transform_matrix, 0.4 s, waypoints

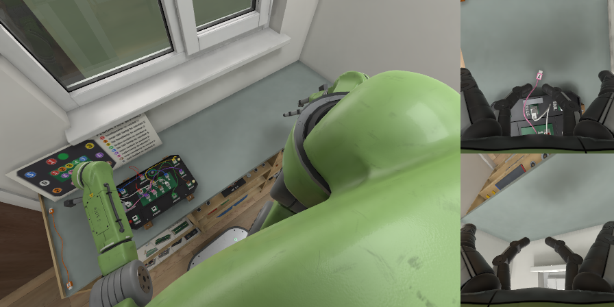R 323 -621 208, 44 -24 -87, 48 88 0, 126, tips 18 -98 131, 18 104 128, -18 21 146, -18 -22 147. L 498 245 71, 8 39 -92, 98 -18 1, 126, tips 18 98 131, 18 -104 128, -18 -16 146, -18 17 147. Base. Camera 86 -41 789, 39 -29 -87, -60 -80 0
right matrix: -0.759 0.483 0.436 0.323 0.419 0.875 -0.240 -0.621 -0.497 0.000 -0.867 0.208; gripper: 0.126; thumb: 0.018 -0.098 0.131; index: 0.018 0.104 0.128; middle: -0.018 0.021 0.146; ring: -0.018 -0.022 0.147
left matrix: 0.161 0.984 0.079 0.498 0.902 -0.179 0.393 0.245 0.401 0.008 -0.916 0.071; gripper: 0.126; thumb: 0.018 0.098 0.131; index: 0.018 -0.104 0.128; middle: -0.018 -0.016 0.146; ring: -0.018 0.017 0.147
base: 0.000 0.000 0.000

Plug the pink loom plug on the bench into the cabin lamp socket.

right matrix: -0.759 0.483 0.436 0.323 0.419 0.875 -0.241 -0.621 -0.498 0.000 -0.867 0.208; middle: -0.018 0.021 0.147
left matrix: 0.202 0.975 0.092 0.504 0.884 -0.222 0.412 0.249 0.423 -0.002 -0.906 0.047; middle: -0.018 -0.017 0.146
